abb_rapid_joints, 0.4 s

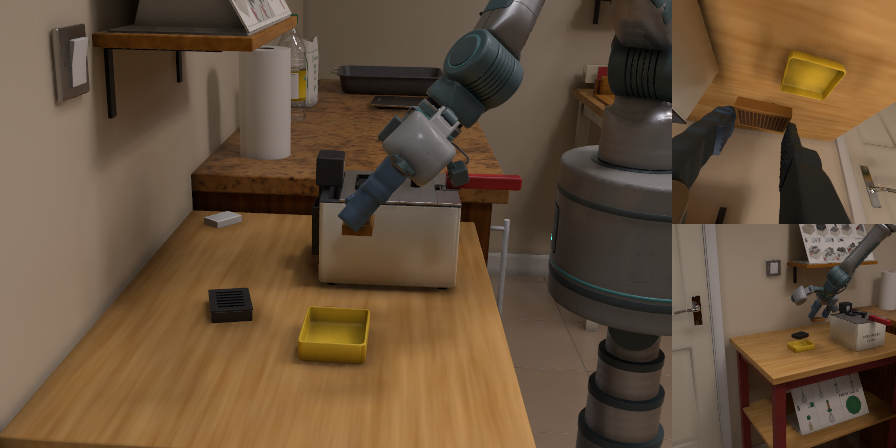R joints -71 38 102 109 -28 -63, 347 601 160, 56 30 -77, -32 94 12, 58. Torso joints 229. Camera -32 1523 473, 38 -87 -31, -91 -41 2
MoveAbsJ [-71.5,37.6,101.8,108.8,-27.6,-63.4], vmax, fine, tool0;
g_MoveTo 58.1;
Set_torso [229.2];

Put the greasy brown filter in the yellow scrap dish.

MoveAbsJ [-74.0,49.5,88.1,112.3,-29.7,-64.8], vmax, fine, tool0;
g_MoveTo 48.5;
